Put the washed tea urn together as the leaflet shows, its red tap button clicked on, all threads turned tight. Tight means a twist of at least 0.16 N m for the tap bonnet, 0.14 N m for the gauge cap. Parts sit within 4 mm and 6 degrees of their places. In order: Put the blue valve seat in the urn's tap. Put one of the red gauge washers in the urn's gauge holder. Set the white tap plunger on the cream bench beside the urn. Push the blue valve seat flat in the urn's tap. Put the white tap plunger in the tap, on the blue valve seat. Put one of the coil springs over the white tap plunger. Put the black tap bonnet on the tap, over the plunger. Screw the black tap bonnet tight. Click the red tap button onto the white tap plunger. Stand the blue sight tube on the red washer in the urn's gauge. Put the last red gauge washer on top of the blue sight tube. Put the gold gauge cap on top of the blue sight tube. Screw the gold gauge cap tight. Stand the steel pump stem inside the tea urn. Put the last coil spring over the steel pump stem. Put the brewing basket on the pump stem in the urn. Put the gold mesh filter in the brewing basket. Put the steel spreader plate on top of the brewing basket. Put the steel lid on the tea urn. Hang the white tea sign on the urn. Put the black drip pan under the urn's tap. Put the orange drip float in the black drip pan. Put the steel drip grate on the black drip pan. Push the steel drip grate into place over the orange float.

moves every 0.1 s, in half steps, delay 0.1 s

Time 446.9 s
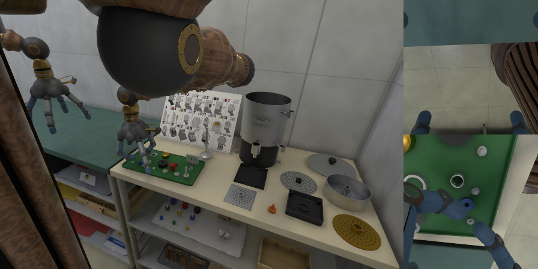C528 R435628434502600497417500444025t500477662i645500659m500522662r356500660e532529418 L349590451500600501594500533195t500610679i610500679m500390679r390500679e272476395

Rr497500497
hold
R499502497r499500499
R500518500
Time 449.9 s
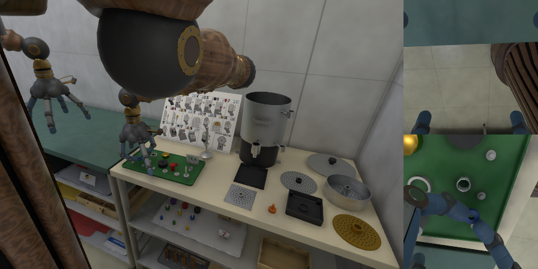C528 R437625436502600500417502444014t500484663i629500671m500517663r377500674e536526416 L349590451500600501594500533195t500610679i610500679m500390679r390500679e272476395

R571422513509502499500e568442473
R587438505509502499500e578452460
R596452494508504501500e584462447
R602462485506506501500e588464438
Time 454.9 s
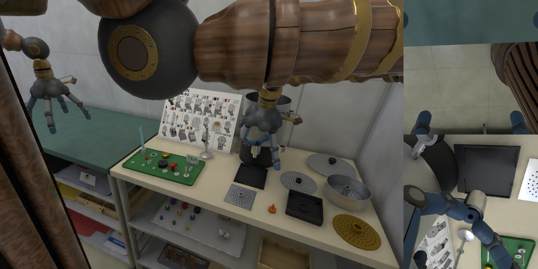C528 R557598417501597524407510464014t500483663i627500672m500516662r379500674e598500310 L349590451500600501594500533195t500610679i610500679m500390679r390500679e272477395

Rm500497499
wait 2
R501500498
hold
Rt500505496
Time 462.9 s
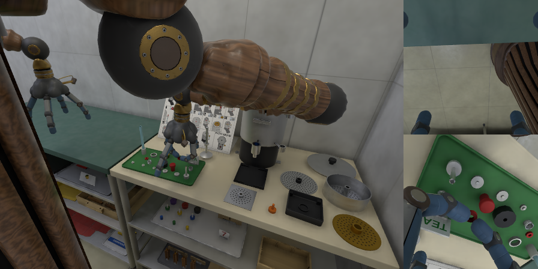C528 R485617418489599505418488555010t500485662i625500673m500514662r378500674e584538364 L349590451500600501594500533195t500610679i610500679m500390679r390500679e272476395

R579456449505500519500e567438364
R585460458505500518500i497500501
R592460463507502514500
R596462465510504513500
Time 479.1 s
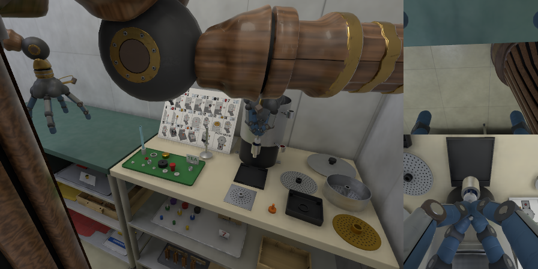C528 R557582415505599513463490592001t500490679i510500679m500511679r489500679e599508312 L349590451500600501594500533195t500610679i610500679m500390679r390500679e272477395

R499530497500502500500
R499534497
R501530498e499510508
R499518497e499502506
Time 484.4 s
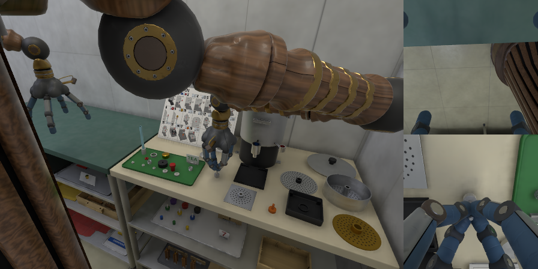C528 R520624415500600500463500593001t500491679i509500679m500511680r489500678e593532343 L349590451500600501594500533195t500610679i610500679m500390679r390500679e272476395

R501500498
hold
hold
hold
hold
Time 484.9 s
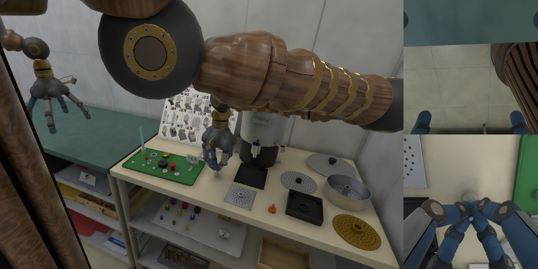C528 R520623415500600500463500593001t500491679i509500679m500511680r489500678e593532343 L349590451500600501594500533195t500610679i610500679m500390679r390500679e272476395

hold
Rt500507496i490500494m500489494r510500494
Rt500501500i499500500m500499500r501500500
Rt500499500i501500500m500501500r499500500
Rt500498500i502500500m500502500r499500500
Rt500498499i502500499m500502499r498500499
Rt500498499i502500499m500502499r498500499
Rt500492499i509500499m500508499r492500499
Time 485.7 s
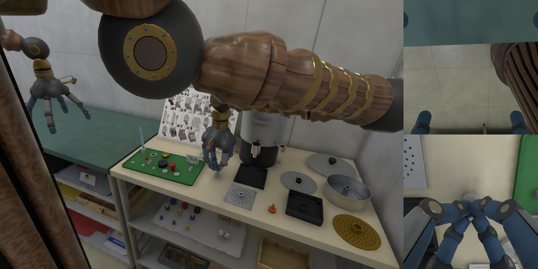C528 R520624415500600500463500593007t500488679i512500679m500514680r486500679e593532343 L349590451500600501594500533195t500610679i610500679m500390679r390500679e272476395

Rt500491500i510500500m500508499r490500500
Rm500507500r493500501
Rr497500501
hold
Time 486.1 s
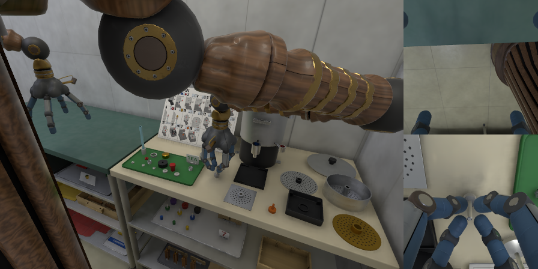C528 R520624415500600500463500593023t500479678i521500678m500521679r478500678e593532343 L349590451500600501594500533195t500610679i610500679m500390679r390500679e272476395

hold
R502478496t500494500i505500500m500505500r495500500
R502458496t500489500i511500500m500511500r489500500
R508448497501500494500t500484500i516500500m500516500r484500500
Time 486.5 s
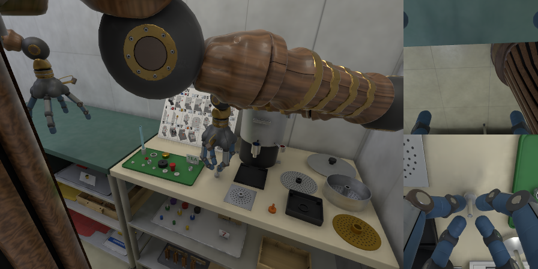C528 R521619415500600500463500593032t500474678i526500678m500525679r474500678e593530343 L349590451500600501594500533195t500610679i610500679m500390679r390500679e272476395

R517446496500498485500t500483500i518500500m500518500r482500500
R537446496499498467500t500487500i514500500m500514500r486500500
R551448492499496452500e489422571
R560446491500496445500e482416577
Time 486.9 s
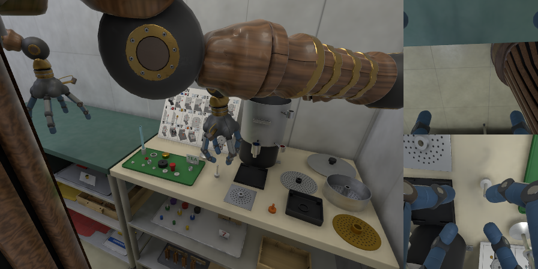C528 R529607414523597500462508592067t500456678i543500678m500543679r457500678e593517351 L349590451500600501594500533195t500610679i610500679m500390679r390500679e272476395

R565444491500496445500e477418575
R565448491497498451500e472404571
R560456491497498457500e460390572
R548474495499498467500e461408561
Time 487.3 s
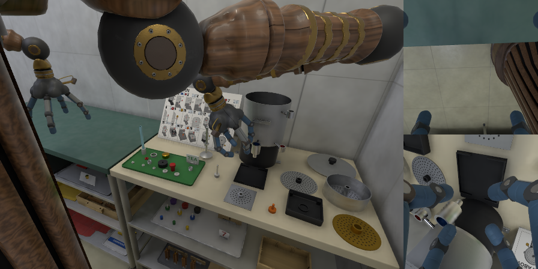C528 R544596413556583501466523591069t500456678i544500678m500544679r456500678e587495366 L349590451500600501594500533195t500610679i610500679m500390679r390500679e272476395

R535496495499500478500e474456541
R519516495e488496523
R508528497500500496500
R503520497
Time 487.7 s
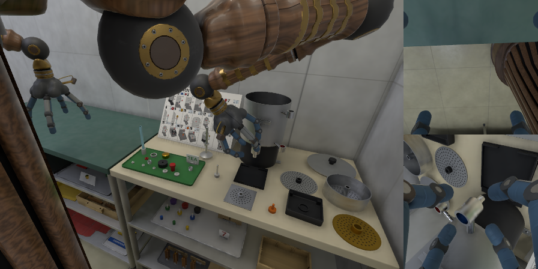C528 R549598412565576500468527591069t500456678i544500678m500544679r456500678e584492372 L349590451500600501594500533195t500610679i610500679m500390679r390500679e272476395

R502506496500500500500
hold
hold
R501514498
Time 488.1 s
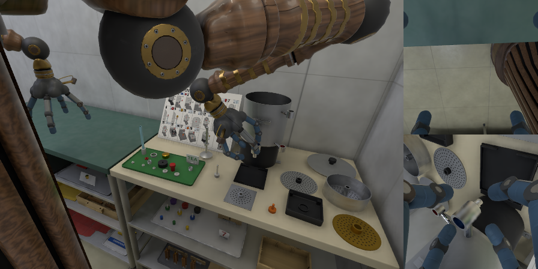C528 R549599412565576500468527591069t500456678i544500678m500544679r456500678e584492372 L349590451500600501594500533195t500610679i610500679m500390679r390500679e272476395

R501526498
R501524498
R501516498
hold
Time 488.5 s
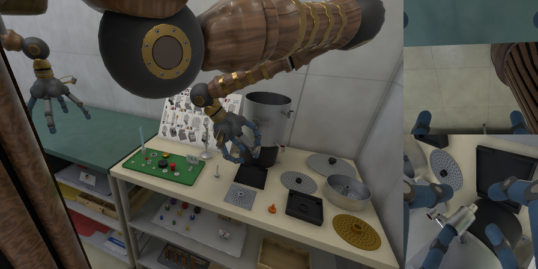C528 R549604412565576500468527591069t500456678i544500678m500544679r456500678e584496373 L349590451500600501594500533195t500610679i610500679m500390679r390500679e272476395

hold
hold
R501502498
R501504498
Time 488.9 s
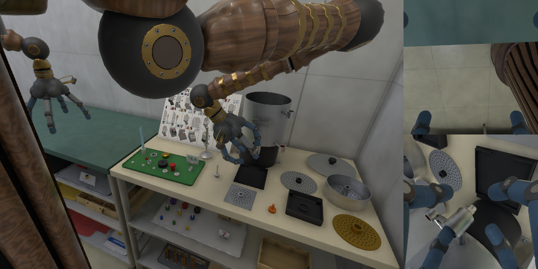C528 R549604412565576500468527591069t500456678i544500678m500544679r455500679e584497373 L349590451500600501594500533195t500610679i610500679m500390679r390500679e272476395

hold
Rr501500500
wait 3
R501502498
R501504498
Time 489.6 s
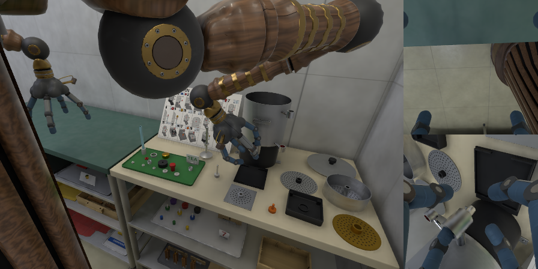C528 R549604412565576500468527591069t500456678i544500678m500544679r454500679e583497374 L349590451500600501594500533195t500610679i610500679m500390679r390500679e272476395

hold
R502502496r502501500
Rr503501500
hold
hold
Rr504501500
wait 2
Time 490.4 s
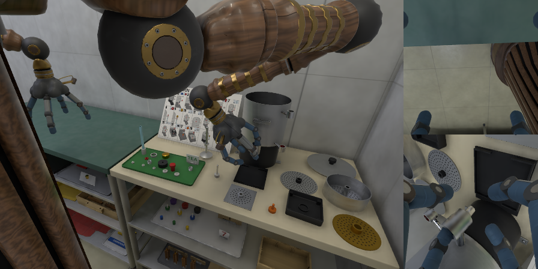C528 R549604412565576501468527591069t500456678i544500678m500544679r454500680e583497374 L349590451500600501594500533195t500610679i610500679m500390679r390500679e272476395

Rr504501499
hold
Rr505501498
hold
Rr505502499
hold
hold
hold
Rr506501499
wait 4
Rr506501498
hold
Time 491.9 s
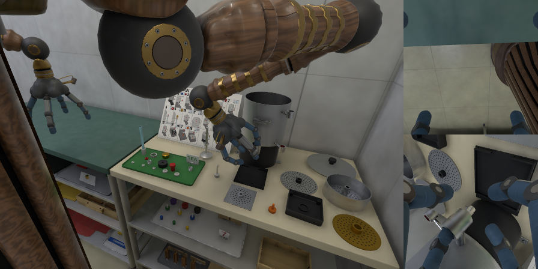C528 R549604413565576501468527591069t500456678i544500678m500544679r455500679e583497374 L349590451500600501594500533195t500610679i610500679m500390679r390500679e272476395

hold
hold
hold
hold
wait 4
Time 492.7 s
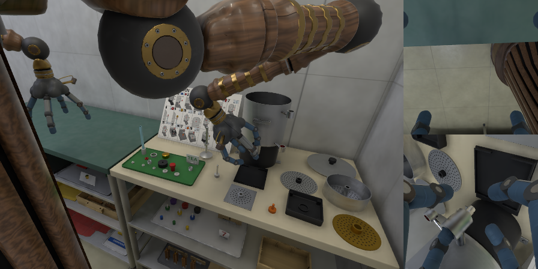C528 R549604413565576501468527591069t500456678i544500678m500544679r455500679e583497374 L349590451500600501594500533195t500610679i610500679m500390679r390500679e272476395

R499500497505500513500
R499496497509500524500
R500494496512500529500
R500494496512500529500e536484417
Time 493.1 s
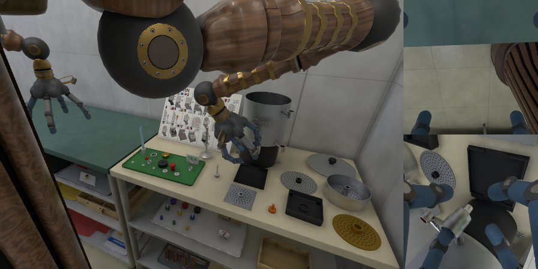C528 R548604413555583505466517592069t500456678i544500678m500544679r454500679e589495363 L349590451500600501594500533195t500610679i610500679m500390679r390500679e272476395

R500494496512500529500r507501499
R499494497512500529500
R499494497512500529500
R500496496511500531500
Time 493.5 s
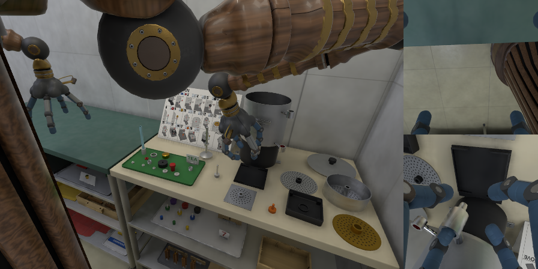C528 R547602413538592513464501593069t500456678i544500678m500544679r454500679e595493345 L349590451500600501594500533195t500610679i610500679m500390679r390500679e272476395

R502496496511500531500
R502498496512498529500r508500498e515504409
R502498496512498529500
R503494497512500529500r503499499
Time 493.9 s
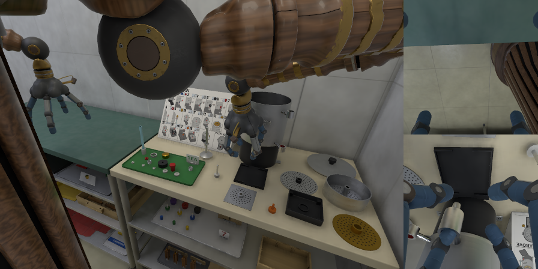C528 R547601413518596521465486593069t500456678i544500678m500544679r458501678e598494326 L349590451500600501594500533195t500610679i610500679m500390679r390500679e272476395

R502492496512500529500r501500500
R502492496510500526500r500499500
R502496496506500516500r499499500
Rr499499500
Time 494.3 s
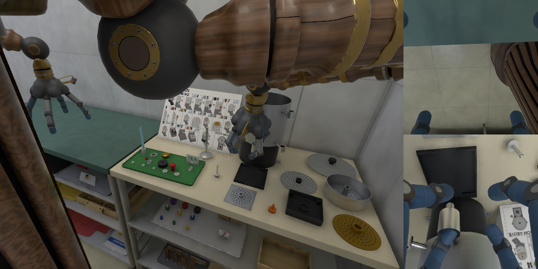C528 R546599413502596528468474591069t500456678i544500678m500544679r458501678e598497311 L349590451500600501594500533195t500610679i610500679m500390679r390500679e272476395

R501502498501500503500
Rr498498500
hold
R501502498498500499500r497499500
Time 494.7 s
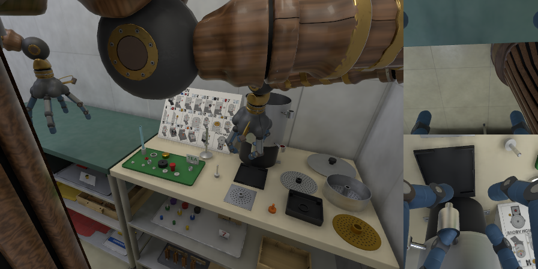C528 R546599413502596529468473591069t500456678i544500678m500544679r458500678e598497310 L349590451500600501594500533195t500610679i610500679m500390679r390500679e272476396

R499500497495500491500r496499501
R499498497491500481500
R498500499487500475500r496498501
R498502499488502473500
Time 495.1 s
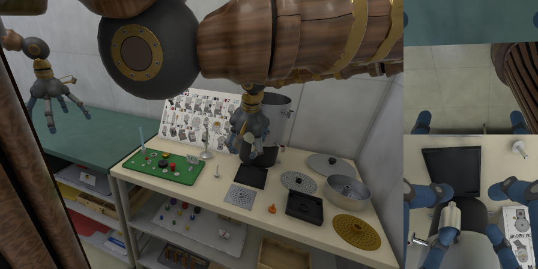C528 R547599413514596523465483592069t500456678i544500678m500544679r455500679e598494321 L349590451500600501594500533195t500610679i610500679m500390679r390500679e272476396

R498506499488502473500r499500500e489482596
R498508499489500476500r501501500
R499510497493500482500r501501500
R501510498497500488500
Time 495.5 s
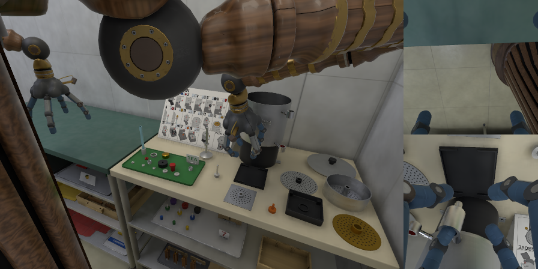C528 R547601413531594515464497593069t500456678i544500678m500544679r455500679e596492338 L349590451500600501594500533195t500610679i610500679m500390679r390500679e272476395

R502510496498500495500
R502506496
R501502498
hold
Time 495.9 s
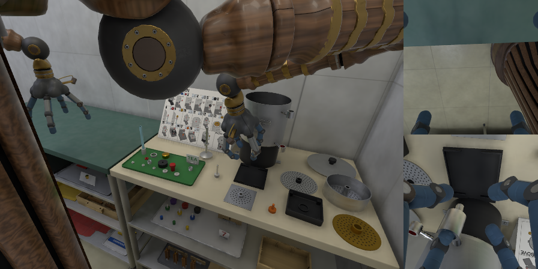C528 R547602413533593515464498593069t500456678i544500678m500544679r456500679e596493341 L349590451500600501594500533195t500610679i610500679m500390679r390500679e272476395

hold
R501484498r498500500
R501466498499500502500
R505450498497500507500r499500500
R512440498494500515500e497450462
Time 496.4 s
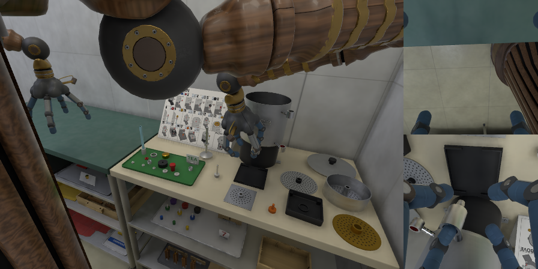C528 R547598413532594514464499593069t500456678i544500678m500544679r455500679e595488338 L349590451500600501594500533195t500610679i610500679m500390679r390500679e272476395

R517434501491500522500
R523432503488500528500
R523432503487500529500
R520434504488500528500
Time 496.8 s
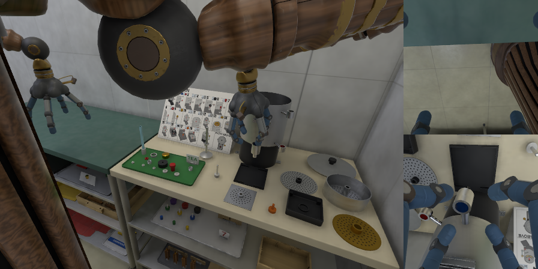C528 R550583414515599506464500593069t500456678i545500678m500544679r455500679e595479326 L349590451500600501594500533195t500610679i610500679m500390679r390500679e272476395

R516446503491500522500e500490474
R512460503495500517500e500496485
R506478501496500509500
hold
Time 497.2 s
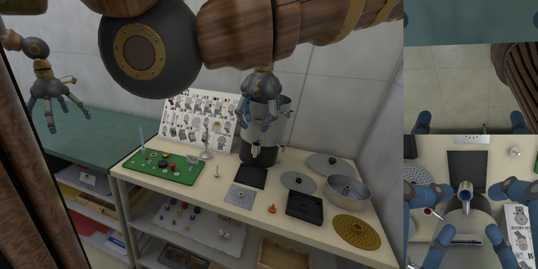C528 R553572415500600500464500593069t500456678i544500678m500544679r455500679e595478322 L349590451500600501594500533195t500610679i610500679m500390679r390500679e272476395

hold
hold
R486516496t500502500i498500500m500498500r503500500
R471536496t500507500i493500500m500492500r508500500
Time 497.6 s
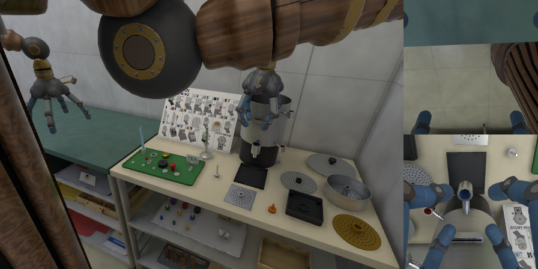C528 R553573414500600500464500593069t500456678i544500678m500544679r455500679e595479323 L349590451500600501594500533195t500610679i610500679m500390679r390500679e272476395

R457552499t500511500i489500500m500489500r512500500
R446564499t500511500i489500500m500488500r512500500e503530545
R442570499t500511500i489500500m500488500r512500500
R440570498t500511500i488500500m500488500r512500500
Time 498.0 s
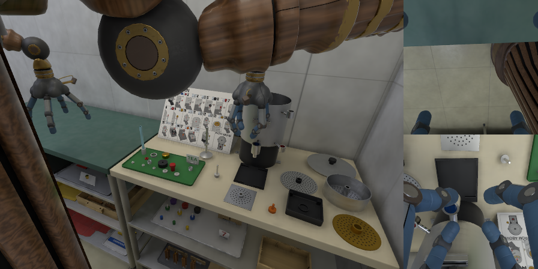C528 R542586414500600499464500593047t500467679i534500679m500533679r466500679e596486332 L349590451500600501594500533195t500610679i610500679m500390679r390500679e272476395

R439570500t500511500i488500500m500488500r512500500
R440570498502498501500t500504498i494500497m500493497r507500497e494550559
R442568497t500517491i475500486m500474485r526500485
R446564499t500503500i497500500m500498500r503500500
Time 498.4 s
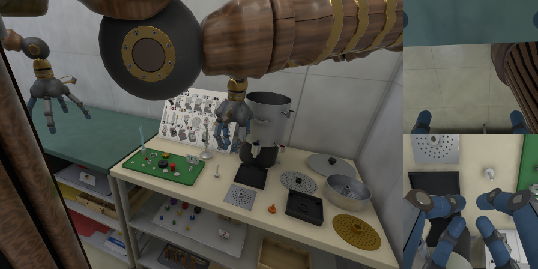C528 R529602415500600500463500593024t500478678i522500677m500521678r479500678e595497344 L349590451500600501594500533195t500610679i610500679m500390679r390500679e272476395

R457552499t500510495i485500492m500485492r515500492
R470534498t500518488i473501480m500473480r527501480
R486516496t500495502i506500503m500506503r494500503
Rt500499502i500501502m500500501r500501501
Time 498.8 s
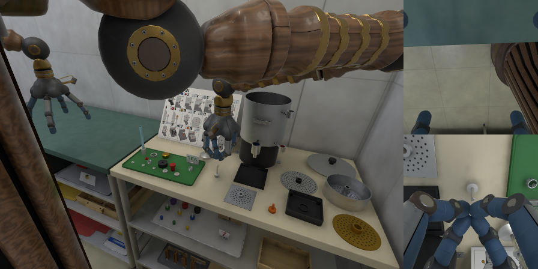C528 R520612415500600500463500593002t500488673i510499671m500509672r491499672e594505351 L349590451500600501594500533195t500610679i610500679m500390679r390500679e272476395

Rt500491506i511501507m500511507r489500507
R501498498t500500501i499501500m499498500r501501500
R501502498t500496503i506501504m499506504r493500504
R500522500i503500502e499510508
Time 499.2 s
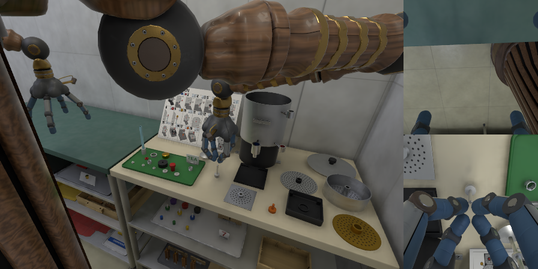C528 R520612415500600500463500593014t500482678i516500676m500515677r485500676e594505350 L349590451500600501594500533195t500610679i610500679m500390679r390500679e272476395

R502544501501502498500m500505502
R503550499r498500501
R501542498
R501524498
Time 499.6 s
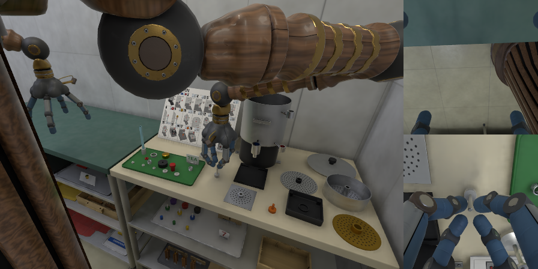C528 R520621415500600500464500593020t500480679i519500678m500519679r481500679e593511353 L349590451500600501594500533195t500610679i610500679m500390679r390500679e272476395

hold
hold
hold
Rt500504499i498500500m500498500r502500500
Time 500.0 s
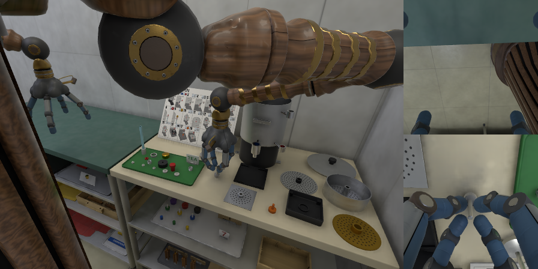C528 R520623415501600500464500593020t500480679i519500678m500520679r481500679e593512353 L349590451500600501594500533195t500610679i610500679m500390679r390500679e272476395

Rt500506499i496500500m500496500r505500500
Rt500505500
Rt500504500i495500500m500495500r505500500
Rt500504500i495500500m500495500r505500500
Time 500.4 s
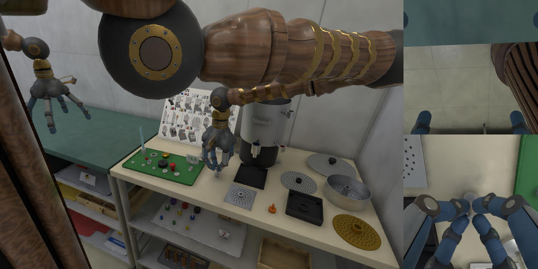C528 R521623415501600500464500593011t500486679i515500679m500516679r485500679e593512353 L349590451500600501594500533195t500610679i610500679m500390679r390500679e272476395

Rt500505500i495500500m500495500r505500500
Rt500505500i495500500m500495500r506500500
Rt500503500i494500500m500494500r506500500
Rt500503499i496500498m500496498r505500498
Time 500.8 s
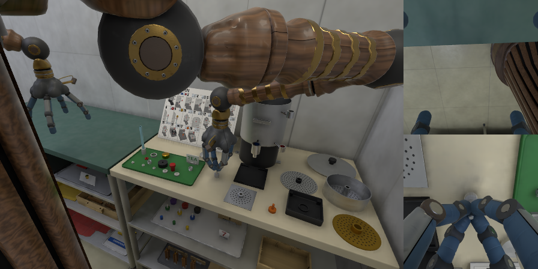C528 R521623415501600500464500593004t500489680i512500680m500512680r488500681e593512353 L349590451500600501594500533195t500610679i610500679m500390679r390500679e272476395

Rt500507495i490500493m500489493r511500492
Rt500512492i484500488m500483488r517500487
Rt500513492i482500488m500481488r519500487
Rt500512493m500482489
